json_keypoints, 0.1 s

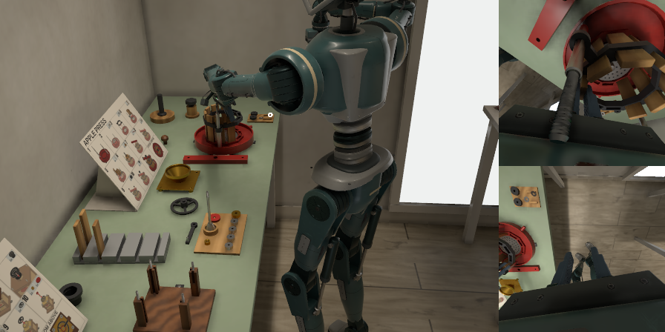R 421 -378 330, 0 -1 -100, -59 -81 1, 34. L 581 -26 140, -8 -30 -95, 97 -26 0, 9. Base. Camera -795 1156 973, 63 -59 -51, -69 -72 -4
{"right": {"points": [421.3, -377.2, 450.1, 437.2, -356.2, 329.9, 405.5, -400.0, 330.2]}, "left": {"points": [590.0, 10.2, 254.1, 594.7, -29.4, 140.0, 566.7, -21.9, 139.9]}, "base": [0.0, 0.0, 0.000]}

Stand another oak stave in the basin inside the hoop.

{"right": {"points": [421.7, -377.3, 449.8, 437.5, -356.3, 329.6, 405.9, -400.1, 330.0]}, "left": {"points": [590.1, 10.2, 252.1, 606.8, -32.7, 138.0, 554.7, -18.7, 137.9]}}
